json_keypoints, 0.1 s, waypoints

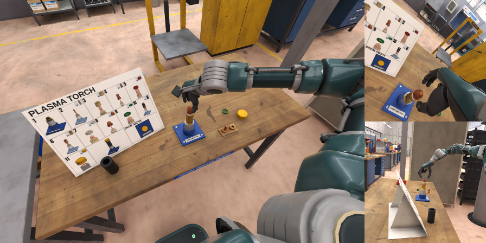R 503 -236 200, 0 0 -100, 100 0 0, 46, tips 15 16 124, 24 77 125, 7 77 125, -10 40 66, -22 39 60. Base. Head -24 53. Camera 121 -35 657, 55 -24 -80, -40 -92 0
{"arm": {"points": [502.4, -235.4, 320.3, 470.0, -235.5, 200.2, 535.8, -235.5, 200.5], "thumb": [15.1, 16.4, 124.4], "index": [23.9, 77.0, 125.3], "middle": [6.6, 77.3, 125.2], "ring": [-10.2, 39.8, 66.3], "little": [-21.7, 39.4, 59.8]}, "base": [0.0, 0.0, 0.000], "head": [-0.413, 0.918]}

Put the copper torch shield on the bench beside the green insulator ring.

{"arm": {"points": [504.1, -235.2, 315.7, 474.4, -236.0, 195.7, 534.3, -235.6, 195.8], "thumb": [15.1, 21.4, 124.4], "index": [23.9, 72.0, 125.3], "middle": [6.6, 72.3, 125.2], "ring": [-10.2, 39.8, 65.8], "little": [-21.1, 39.3, 59.0]}, "base": [0.1, 0.1, 0.001], "head": [-0.406, 0.907]}
